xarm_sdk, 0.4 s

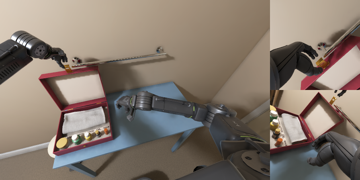R 482 -56 209, 14 10 -99, 80 57 17, 34, tips 12 16 104, 19 63 105, 5 62 105, -8 34 55, -18 33 50. L 717 194 406, 20 0 -98, -98 9 -20, 34, tips 12 -16 105, 20 -62 105, 5 -63 105, -8 -33 56, -18 -33 50. Base. Camera 133 -23 719, 67 -20 -72, -28 -96 0
right.set_servo_cartesian([482.2, -56.2, 208.9, 170.1, -0.1, 125.7])
right.set_gripper_position(363)
right.move_thumb(12.4, 15.5, 104.2)
right.move_index(19.5, 62.7, 105.4)
right.move_middle(5.3, 62.4, 105.1)
right.move_ring(-8.4, 34.1, 55.5)
right.move_little(-18.4, 32.9, 49.7)
left.set_servo_cartesian([717.5, 194.3, 405.8, -168.6, 1.0, -95.2])
left.set_gripper_position(357)
left.move_thumb(12.3, -16.1, 104.5)
left.move_index(19.8, -62.5, 105.4)
left.move_middle(5.3, -62.7, 105.1)
left.move_ring(-8.2, -33.4, 55.5)
left.move_little(-18.0, -32.9, 50.2)
base.move(0.0, 0.0, 0.0)

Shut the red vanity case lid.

right.set_servo_cartesian([481.7, -55.8, 209.1, 170.1, 0.0, 125.7])
right.set_gripper_position(367)
right.move_thumb(12.3, 15.4, 104.1)
right.move_index(19.4, 62.9, 105.9)
right.move_middle(5.2, 63.3, 105.1)
right.move_ring(-8.4, 34.3, 55.4)
right.move_little(-18.2, 33.2, 49.1)
left.set_servo_cartesian([721.1, 195.7, 404.4, -168.0, 1.2, -95.0])
left.move_thumb(12.4, -15.9, 104.6)
left.move_index(19.8, -62.1, 105.4)
left.move_ring(-8.2, -33.3, 55.5)
left.move_little(-17.8, -32.9, 50.3)
base.move(0.0, 0.1, 0.0)
